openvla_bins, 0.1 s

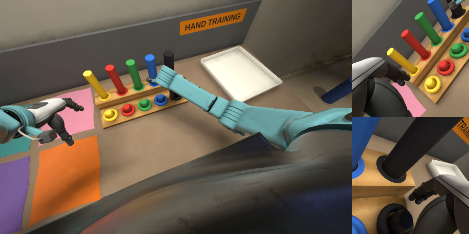R 3 -135 708, 0 48 87, 47 -77 43, 88, tips 15 -3 124, 21 97 125, 5 102 125. L -315 22 420, 0 49 87, 12 87 -48, 96, tips 15 12 123, 21 -106 124, 4 -106 125. Base. Head -22 61. Camera 1410, 0 -49 -87

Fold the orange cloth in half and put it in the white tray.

128 125 122 128 128 128 227 128 128 128 128 128 128 128 128 128 128 128 128 128 128 128 255 128 128 128 128 128 128 128 128 128 128 128 128 128 128
